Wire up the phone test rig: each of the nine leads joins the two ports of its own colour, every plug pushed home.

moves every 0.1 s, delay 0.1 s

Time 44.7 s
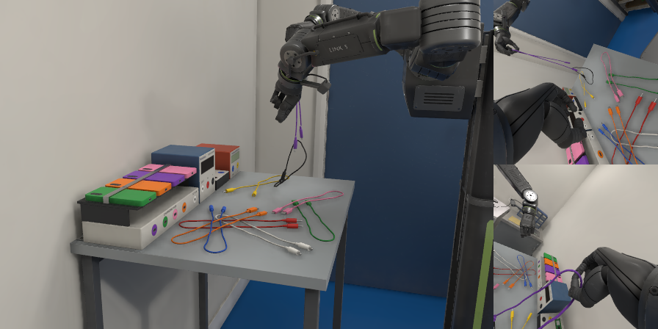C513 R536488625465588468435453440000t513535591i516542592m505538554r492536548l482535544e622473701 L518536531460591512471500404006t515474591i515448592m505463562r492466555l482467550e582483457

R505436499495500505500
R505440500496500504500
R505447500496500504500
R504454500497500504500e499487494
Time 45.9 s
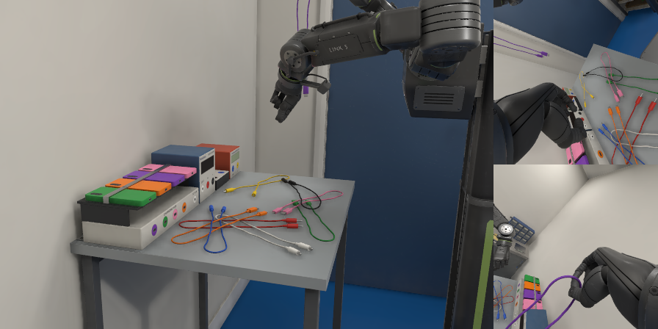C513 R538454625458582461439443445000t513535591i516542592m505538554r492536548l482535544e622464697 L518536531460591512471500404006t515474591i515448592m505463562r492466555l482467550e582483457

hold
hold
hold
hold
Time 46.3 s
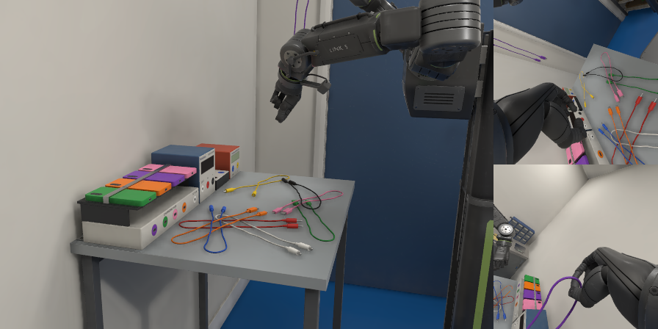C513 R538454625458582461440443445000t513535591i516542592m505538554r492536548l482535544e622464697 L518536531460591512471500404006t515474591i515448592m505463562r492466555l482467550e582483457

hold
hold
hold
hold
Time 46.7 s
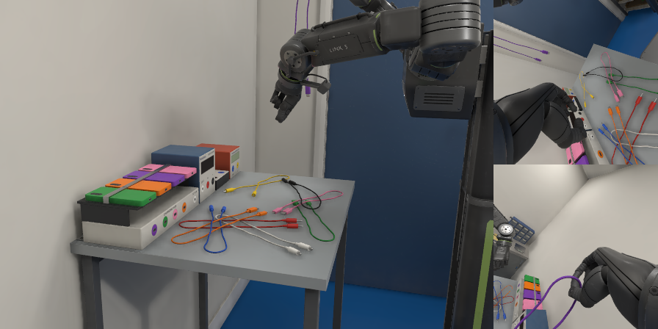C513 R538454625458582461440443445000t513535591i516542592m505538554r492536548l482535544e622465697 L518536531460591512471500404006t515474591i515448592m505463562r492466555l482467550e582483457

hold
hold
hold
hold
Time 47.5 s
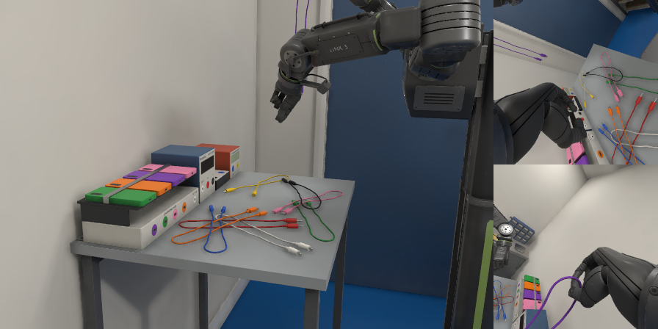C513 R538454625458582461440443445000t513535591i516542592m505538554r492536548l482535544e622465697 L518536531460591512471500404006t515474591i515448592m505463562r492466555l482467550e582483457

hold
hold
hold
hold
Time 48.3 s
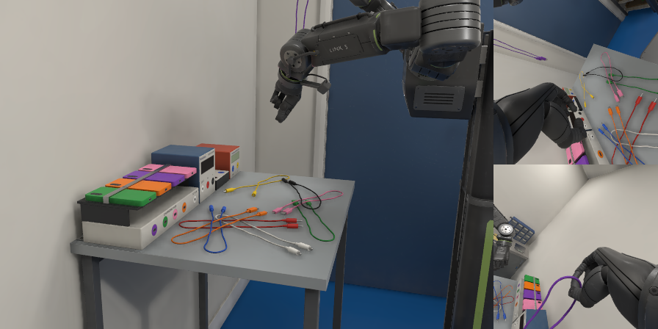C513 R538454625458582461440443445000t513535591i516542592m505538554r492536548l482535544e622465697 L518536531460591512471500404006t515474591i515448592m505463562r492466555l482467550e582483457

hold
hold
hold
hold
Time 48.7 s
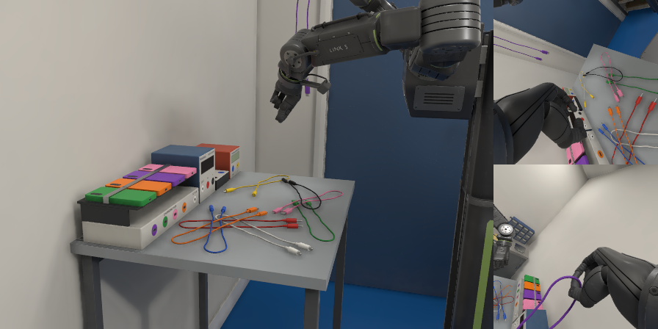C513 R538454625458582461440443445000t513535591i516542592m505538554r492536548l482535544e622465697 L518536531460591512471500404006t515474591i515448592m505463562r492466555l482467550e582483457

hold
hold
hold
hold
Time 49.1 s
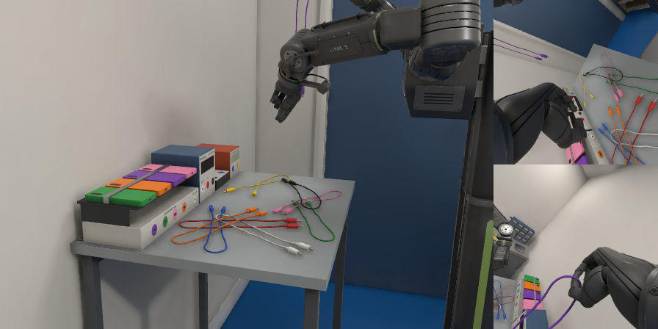C513 R538454625458582461440443445000t513535591i516542592m505538554r492536548l482535544e622465697 L518536531460591512471500404006t515474591i515448592m505463562r492466555l482467550e582483457

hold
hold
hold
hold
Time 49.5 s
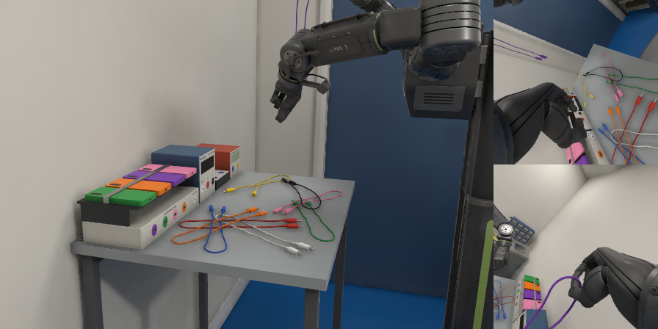C513 R538454625458582461440443445000t513535591i516542592m505538554r492536548l482535544e622465697 L518536531460591512471500404006t515474591i515448592m505463562r492466555l482467550e582483457

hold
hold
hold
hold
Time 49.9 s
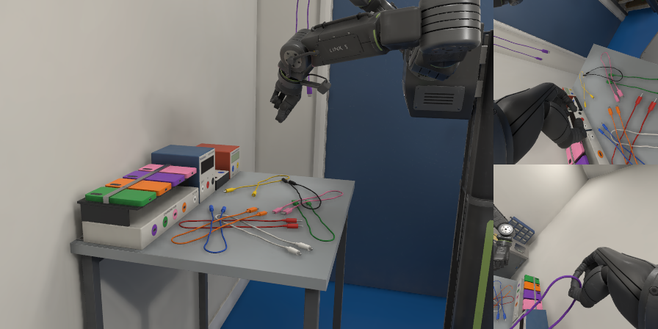C513 R538454625458582461440443445000t513535591i516542592m505538554r492536548l482535544e622465697 L518536531460591512471500404006t515474591i515448592m505463562r492466555l482467550e582483457

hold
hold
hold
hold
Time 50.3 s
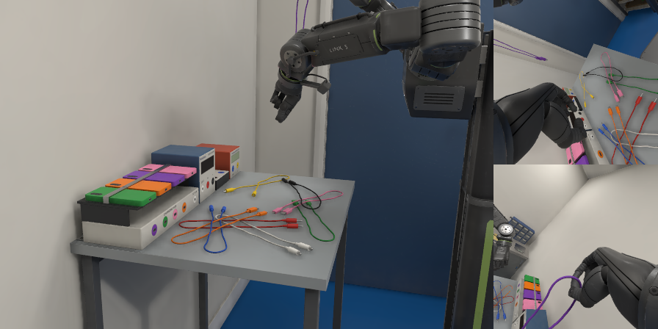C513 R538454625458582461440443445000t513535591i516542592m505538554r492536548l482535544e622465697 L518536531460591512471500404006t515474591i515448592m505463562r492466555l482467550e582483457

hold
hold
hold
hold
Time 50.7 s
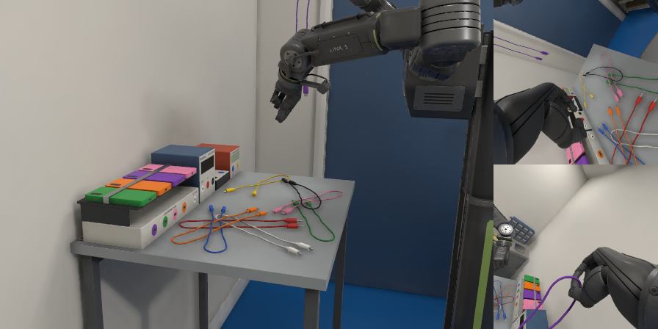C513 R538454625458582461440443445000t513535591i516542592m505538554r492536548l482535544e622465697 L518536531460591512471500404006t515474591i515448592m505463562r492466555l482467550e582483457

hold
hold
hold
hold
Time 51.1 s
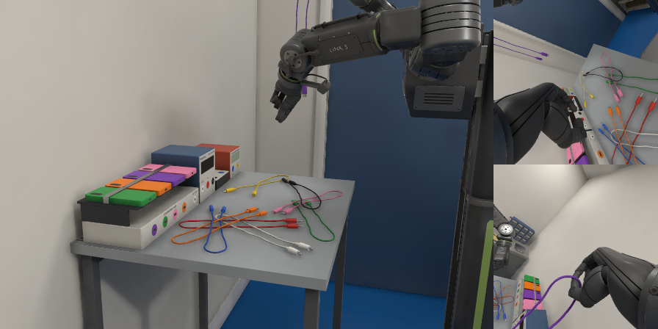C513 R538454625458582461440443445000t513535591i516542592m505538554r492536548l482535544e622465697 L518536531460591512471500404006t515474591i515448592m505463562r492466555l482467550e582483457

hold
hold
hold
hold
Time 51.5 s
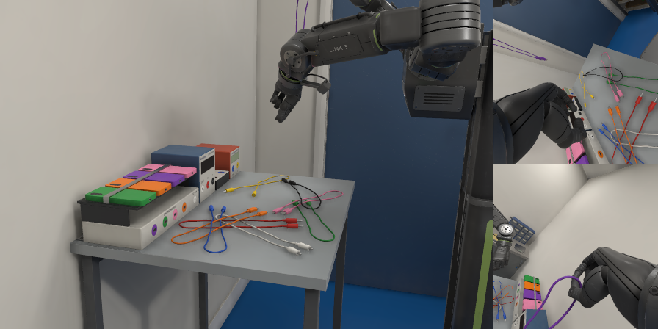C513 R538454625458582461440443445000t513535591i516542592m505538554r492536548l482535544e622465697 L518536531460591512471500404006t515474591i515448592m505463562r492466555l482467550e582483457

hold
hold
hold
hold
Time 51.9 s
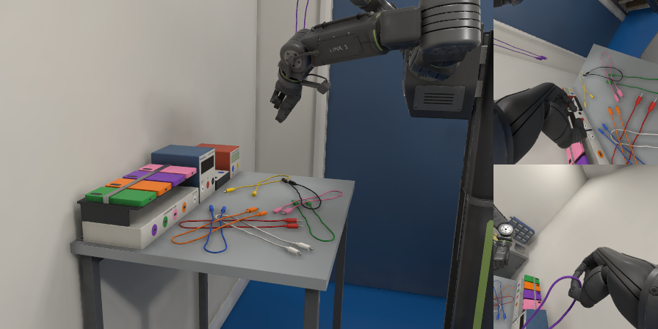C513 R538454625458582461440443445000t513535591i516542592m505538554r492536548l482535544e622465697 L518536531460591512471500404006t515474591i515448592m505463562r492466555l482467550e582483457

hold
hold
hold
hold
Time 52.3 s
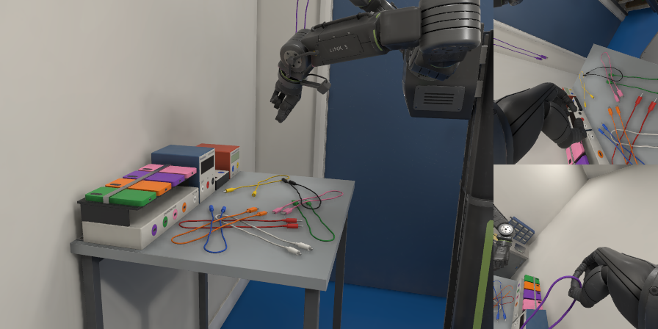C513 R538454625458582461440443445000t513535591i516542592m505538554r492536548l482535544e622465697 L518536531460591512471500404006t515474591i515448592m505463562r492466555l482467550e582483457

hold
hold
R500502498500499500500
R498506496
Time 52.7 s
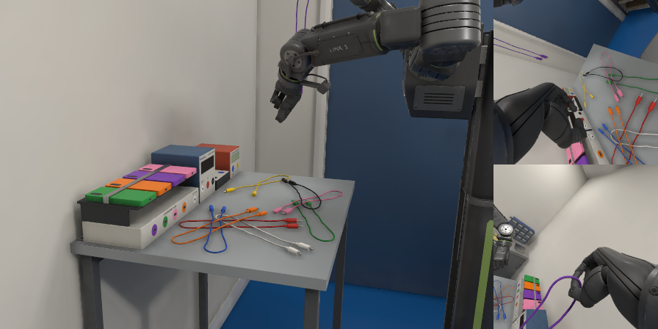C513 R538454624458582461440443444000t513535591i516542592m505538554r492536548l482535544e621465697 L518536531460591512471500404006t515474591i515448592m505463562r492466555l482467550e582483457

R495514490501497500500
R492521485502496499500
R487530478502495499500
R483538472502494498500
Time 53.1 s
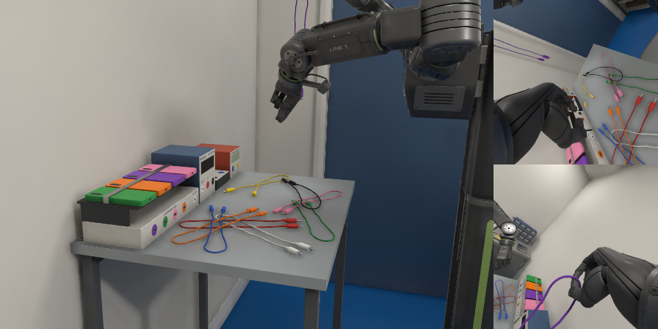C513 R536459621460583461441444442000t513535591i516542592m505538554r492536548l482535544e617465697 L518536531460591512471500404006t515474591i515448592m505463562r492466555l482467550e582483457

R479547465503492498500e467502489
R476554460503490498500e460503485
R474559456504489498500
R474561454504489497500
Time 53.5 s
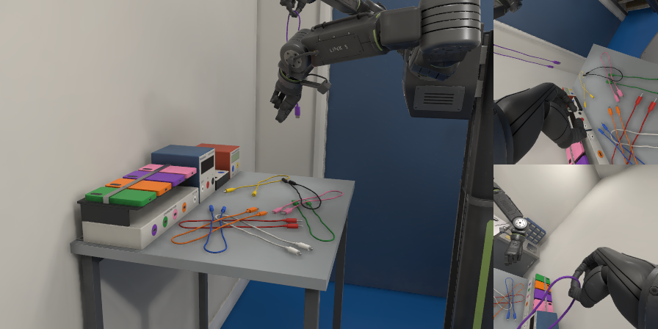C513 R527478607467586460447448433000t513535591i516542592m505538554r492536548l482535544e605466692 L518536531460591512471500404006t515474591i515448592m505463562r492466555l482467550e582483457

R473562454504489497500
R473562454504489497500
R474562455504489498500e449526468
R476561458503490498500
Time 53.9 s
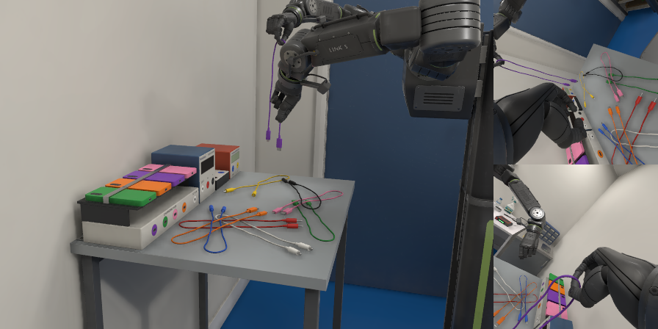C513 R518499592476589461454454424000t513535591i516542592m505538554r492536548l482535544e587473683 L518536531460591512471500404006t515474591i515448592m505463562r492466555l482467550e582483457

R481558465503492498500
R488555474502493499500
R498551486502495499500
R508547498e495524500
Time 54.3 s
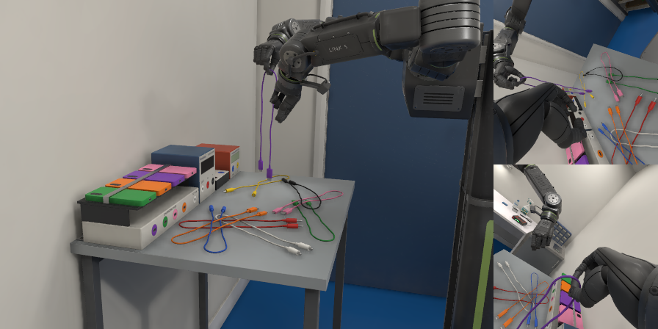C513 R512518581482590461460457419000t513535591i516542592m505538554r492536548l482535544e576484675 L518536531460591512471500404006t515474591i515448592m505463562r492466555l482467550e582483457

R519544510502498499500e506514511
R529542520504499499500e513506517
R538541528506500498500
R544541533507500497500
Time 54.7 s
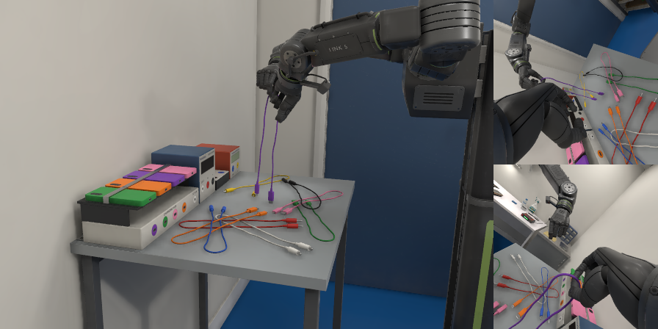C513 R519532585483592464461460417000t513535591i516542592m505538554r492536548l482535544e579487680 L518536531460591512471500404006t515474591i515448592m505463562r492466555l482467550e582483457

R548542535508500496500
R550543537509500495500
R549546536509500495500e522490517
R548548534510500495500e522502519
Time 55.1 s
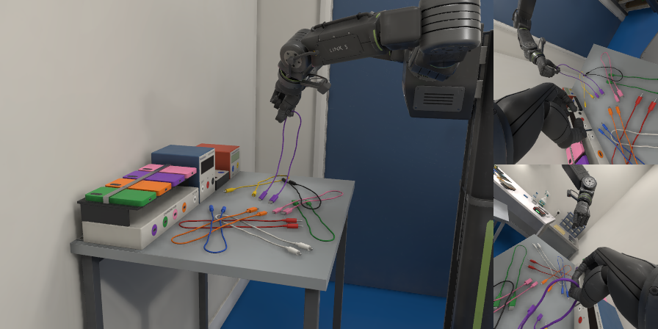C513 R536548599487595473459470414000t513535591i516542592m505538554r492536548l482535544e588485688 L518536531460591512471500404006t515474591i515448592m505463562r492466555l482467550e582483457

R545552532510499495500e521521519
R543555531511500494500e520531518
R541556530511500495500
R539556528510500495500
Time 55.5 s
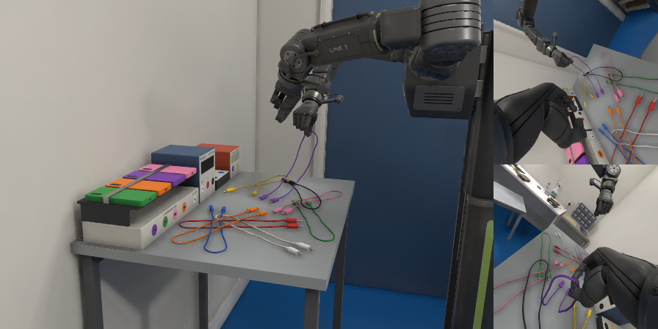C513 R549564608492598483458481411000t513535591i516542592m505538554r492536548l482535544e596493694 L518536531460591512471500404006t515474591i515448592m505463562r492466555l482467550e582483457

R535555525509500496500
R531553522507500496500
R527551518506500497500
R523549516
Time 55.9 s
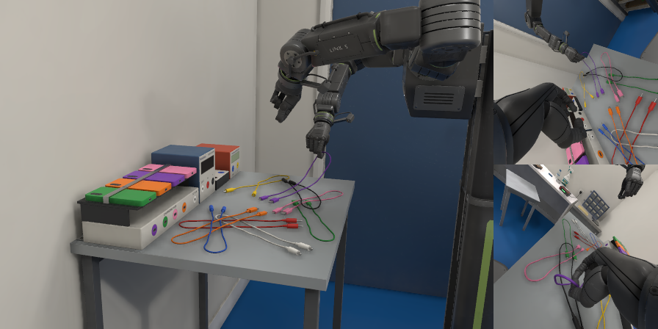C513 R561585618497600493457493410000t513535591i516542592m505538554r492536548l482535544e601504697 L518536531460591512471500404006t515474591i515448592m505463562r492466555l482467550e582483457

R519545514503500499500
R516539512
R512529509502500500500
R509519506
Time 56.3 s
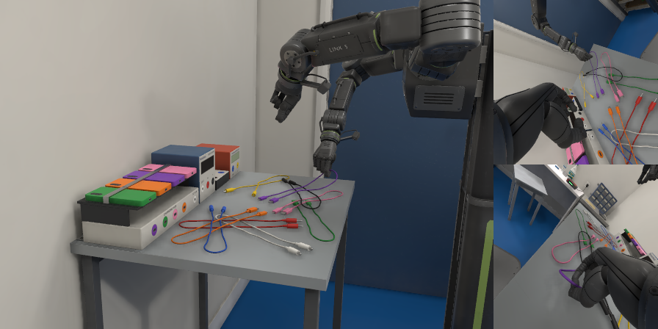C513 R566597621498600495457495410000t513535591i516542592m505538554r492536548l482535544e605512698 L518536531460591512471500404006t515474591i515448592m505463562r492466555l482467550e582483457

R505510503
hold
hold
hold
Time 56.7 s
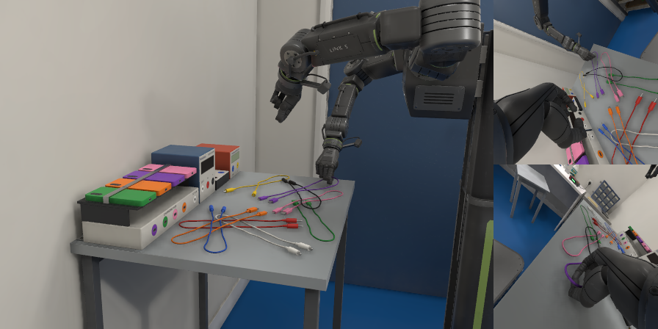C513 R568601623498600497457496410000t513535591i516542592m505538554r492536548l482535544e606514698 L518536531460591512471500404006t515474591i515448592m505463562r492466555l482467550e582483457

hold
hold
hold
R501500500
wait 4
Rt502504499i501496498m500500501r500500501 L499503505500498499500
R501499500t500491505i498509505m500500502r500500502l500500501 L497507512500495496500
Rt499474509i497527509m500499506r500499503l501498505 L492515522500489492500e476577505
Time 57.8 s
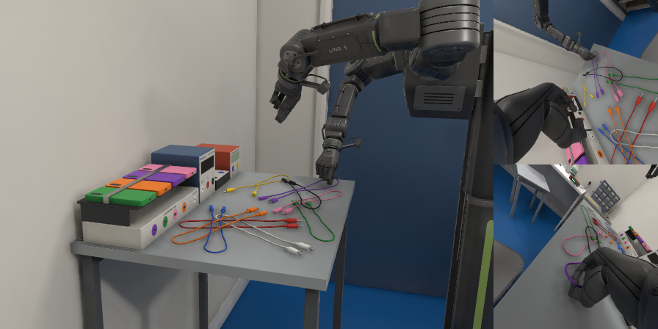C513 R568601623498600497457496410000t514531594i516546595m505537555r492535549l482535544e606514698 L518538534462592511474501404006t515474591i515448592m505463562r492466555l482467550e580486457

R500498500t498468508i497533508m500499507r500498506l500499503 L486523531501484489500e467605518
R500498499t499474504i498527504m500499506r500499505 L479530542501478486500e458607535
R501498500t498480501m500500503r500499504l500500501 L475534551500475483500
R501499501t500486500 L474536558500473482500
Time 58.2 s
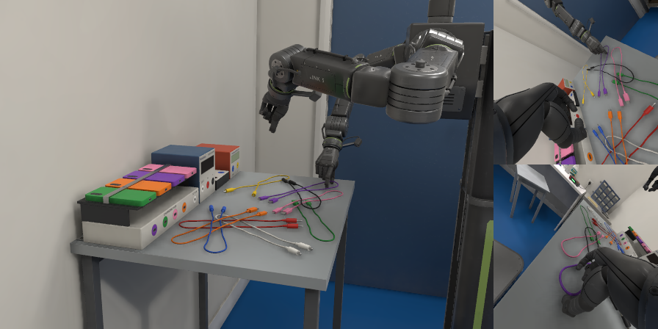C513 R568600622498600497457496410040t512504600i513577602m505536562r492534554l482534547e605513698 L512547544474597505495504400006t515474591i515448592m505463562r492466555l482467550e568519465

R501498502t499490500r500500501 L476535559499474482500e458546555
R502497501l500500501 L479532553500476484500e465528547
R502497500t499500500l500500501 L483527543500480486500e472518540
R502497499t501504500l500500501 L488521530500485490500
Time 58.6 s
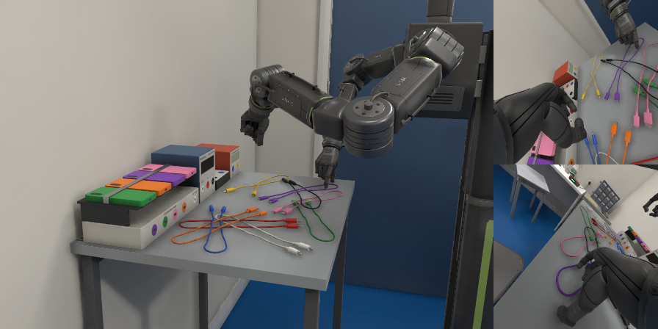C513 R568600623498600497457496410049t511496600i513578601m505536562r492534555l482533549e606513698 L504559563496600500526501403006t515474591i515448592m505463562r492466555l482467550e555532482

R501496499t502505500l500500501 L492514520500490494500
L496508511500494497500
R501497500
R501496499l501500501
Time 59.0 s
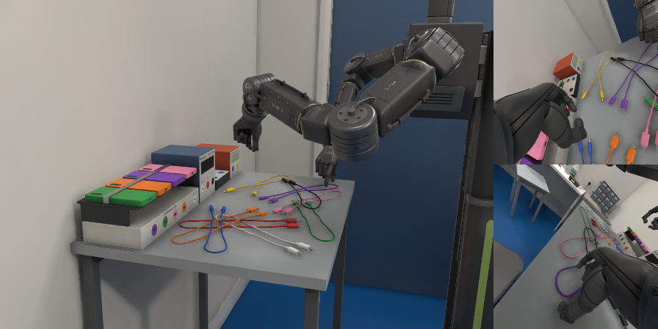C513 R568599623498600497457496410044t513500600i513578601m505536562r492534555l482533549e606512698 L503562567500600500533500405006t515474591i515448592m505463562r492466555l482467550e553534487

R500494497
R498490494
R497486492
R498477493
